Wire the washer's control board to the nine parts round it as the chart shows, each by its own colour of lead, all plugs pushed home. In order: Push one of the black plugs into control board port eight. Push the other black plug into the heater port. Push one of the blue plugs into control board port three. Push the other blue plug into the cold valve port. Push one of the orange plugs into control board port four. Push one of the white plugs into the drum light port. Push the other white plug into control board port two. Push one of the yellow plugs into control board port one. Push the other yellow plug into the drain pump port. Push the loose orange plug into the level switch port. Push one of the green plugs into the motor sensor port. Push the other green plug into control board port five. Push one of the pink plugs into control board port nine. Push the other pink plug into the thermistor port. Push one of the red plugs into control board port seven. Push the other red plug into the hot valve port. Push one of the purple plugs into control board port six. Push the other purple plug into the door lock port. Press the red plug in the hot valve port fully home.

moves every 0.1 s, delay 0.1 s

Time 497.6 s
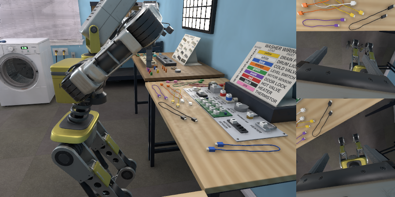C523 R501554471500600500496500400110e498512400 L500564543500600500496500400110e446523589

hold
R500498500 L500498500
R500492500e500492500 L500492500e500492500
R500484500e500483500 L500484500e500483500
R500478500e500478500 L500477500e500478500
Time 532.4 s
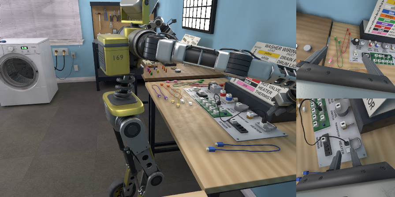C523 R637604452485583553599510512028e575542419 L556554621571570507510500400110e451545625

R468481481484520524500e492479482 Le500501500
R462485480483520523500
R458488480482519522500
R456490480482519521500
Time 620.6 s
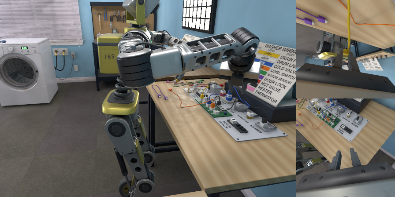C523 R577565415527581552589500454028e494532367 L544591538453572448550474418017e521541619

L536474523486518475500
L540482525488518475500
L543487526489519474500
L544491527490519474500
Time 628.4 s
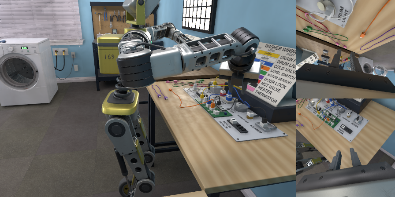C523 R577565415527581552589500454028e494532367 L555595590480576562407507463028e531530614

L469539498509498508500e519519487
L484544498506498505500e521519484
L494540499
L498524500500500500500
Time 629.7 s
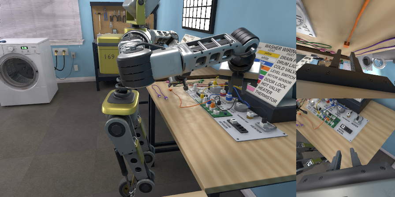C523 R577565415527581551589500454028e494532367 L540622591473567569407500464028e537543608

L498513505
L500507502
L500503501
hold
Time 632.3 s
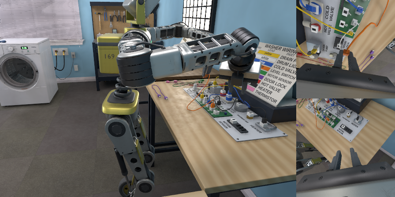C523 R577565415527581551589500454028e494532367 L589590548489599512404493471017e549529596

L545501460478501493500
L544504460477501493500e511514482
L543507461476501492500e510517482
L541511463475501491500
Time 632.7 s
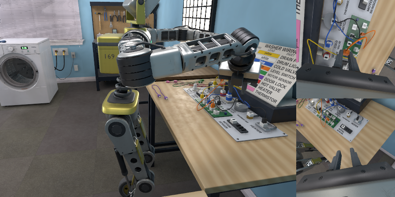C523 R577565415527581551589500454028e494532367 L609590530498598479403493476017e554534588

L537517467475501491500
L530527473476501491500
L523537480478501492500
L513544489485500494500
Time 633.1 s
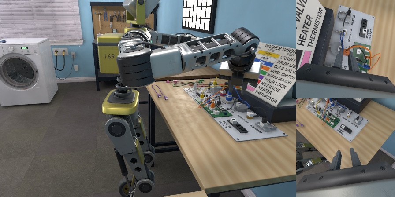C523 R577565415527581551589500454028e494532367 L625597516509583445402497480017e557546581

L505544496
L500528500499500499500
hold
L500503501
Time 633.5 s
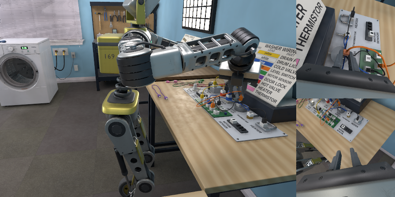C523 R577565415527581551589500454028e494532367 L629612512513574434402500481017e555558575

hold
hold
hold
hold
L501492500
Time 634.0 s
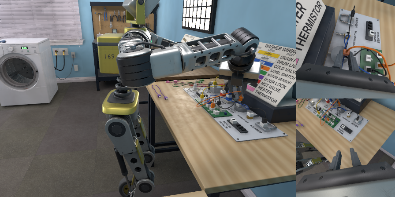C523 R577565415527581551589500454028e494532367 L628613513513574434402500481017e555559575

L503483500e502489504
L507481501e505487499
L510485502
L509497501
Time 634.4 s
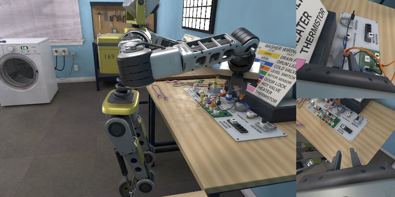C523 R577565415527581551589500454028e494532367 L630607513513574434402500481017e557555576

L507508501
L504514501
L501514500
L500514500
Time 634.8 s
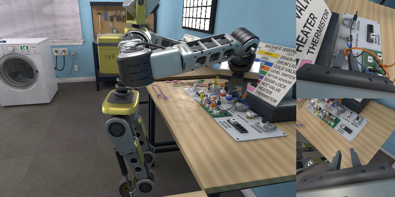C523 R577565415527581551589500454028e494532367 L633609514513574434402500481017e558556570

L499513500
L491509498
L485503497
L488500499
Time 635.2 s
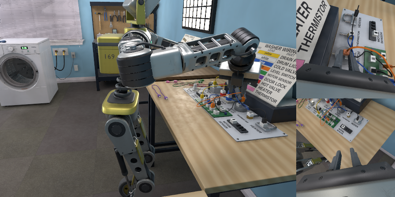C523 R577565415527581551589500454028e494532367 L632614513513574434402500481017e557558570

hold
hold
hold
hold
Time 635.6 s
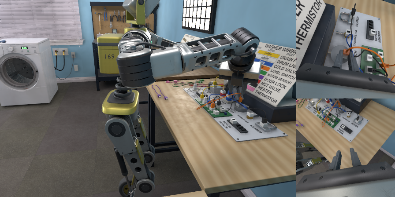C523 R577565415527581551589500454028e494532367 L629614513513574434402500481017e556559575

hold
L500500499
L500500498
L500502498
L500505500
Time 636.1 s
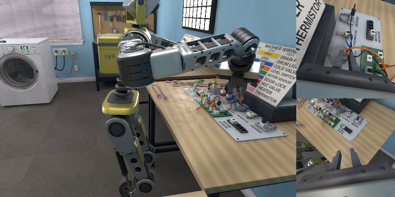C523 R577565415527581551589500454028e494532367 L629614512513574434402500481017e556559574

L500507500
L500510498501500501500
L500512496502500501500
L500514495503500501500
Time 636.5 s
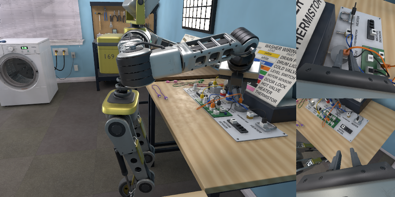C523 R577565415527581551589500454028e494532367 L629616512513575435402500481017e556560573

L500514495
L500509496
L500505498499500500500
L499500499498500500500
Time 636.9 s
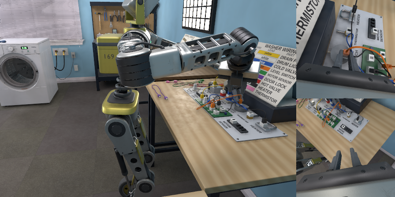C523 R577565415527581551589500454028e494532367 L629617512513575436402500481017e556560572

L499499499
hold
hold
hold
L499499499499500500511
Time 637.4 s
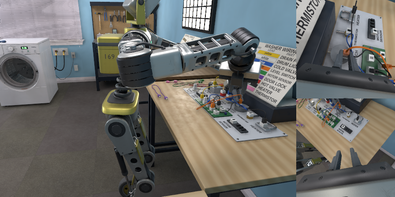C523 R577565415527581551589500454028e494532367 L629617512513575435402500481017e556560573

hold
hold
hold
hold
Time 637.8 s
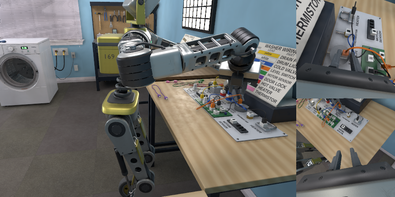C523 R577565415527581551589500454028e494532367 L628617512513574434402500481028e555560574

hold
hold
L499490509507500501500
L497480517514500503500e504473512
L497478519516500503500
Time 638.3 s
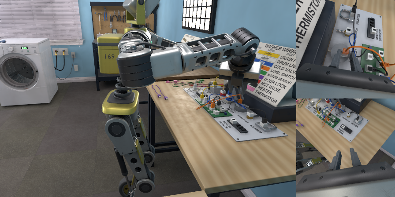C523 R577565415527581551589500454028e494532367 L628614515512579439402500480028e556559575

L497480516516501502500
L497470514514504497500
L496460516511508491500
L493465528512512487500
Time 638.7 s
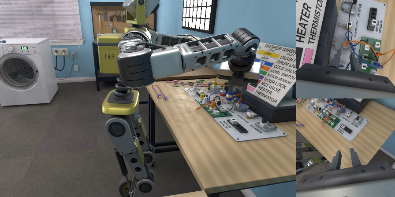C523 R577565415527581552589500454028e494532367 L627601522512590458401506485028e558546579

L490476540515515484500e483477537
L489485548515515485500e478480539
L487490552515515487500
L486494554515514488500
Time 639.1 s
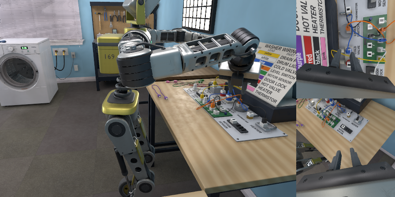C523 R577565415527581552589500454028e494532367 L622592540525593474405529509028e551537594

L486496555514512489500
L486497556514512491500
L486498556514512492500
L486500555514511492500e466497526
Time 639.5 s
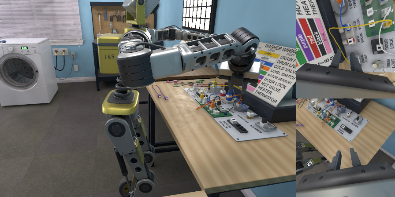C523 R577565415527581552589500454028e494532367 L616590564537592489415539535028e537534609

L486501555515511492500e465497522
L487501556515511492500e464499520
L487502556515510493500
L486504556516510494500
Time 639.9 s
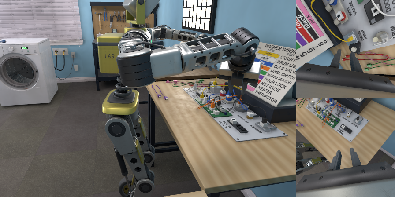C523 R577565415527581551589500454028e494532367 L609590589547588502427538557028e521534619

L486506555516510494500
L486507554517511494500
L486509554518511494500
L487514552520510494500
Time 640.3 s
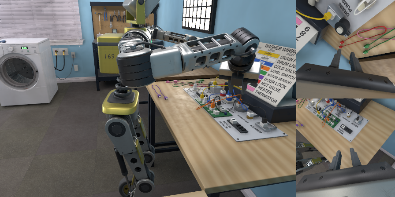C523 R577565415527581552589500454028e494532367 L603593613557581515441527576028e506535625

L488520549521510495500
L491530539520510496500
L493539528518508496500
L496543515511505497500
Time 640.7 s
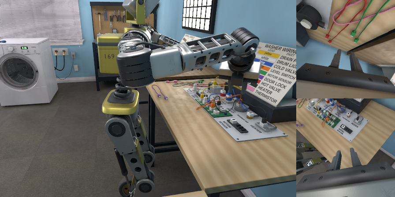C523 R577565415527581551589500454028e494532367 L598604633565570529455505589028e497536626

L498540505
L499524500500500500500
hold
hold
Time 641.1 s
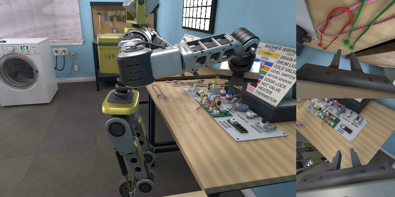C523 R577565415527581551589500454028e494532367 L597617635567567531458500591028e502539625

hold
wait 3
L501499500
hold
hold
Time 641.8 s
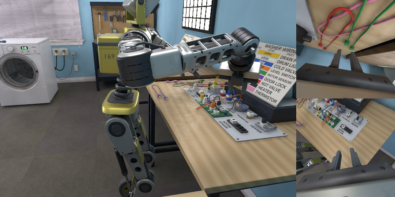C523 R577565415527581551589500454028e494532367 L597617635567567531458500591028e502539625

hold
L508513504
L515525508500501500500
L515526507e525510493
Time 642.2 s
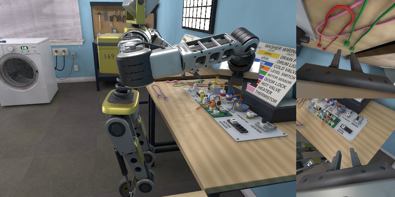C523 R577565415527581551589500454028e494532367 L600620636567567531458500591028e504540625

L509520504
L505512502
L501507501
hold
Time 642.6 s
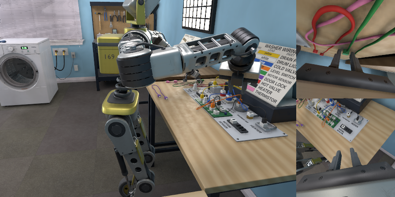C523 R577565415527581551589500454028e494532367 L604628638567567531459500591028e512544622

L500501500
L500500500500500500472
hold
hold
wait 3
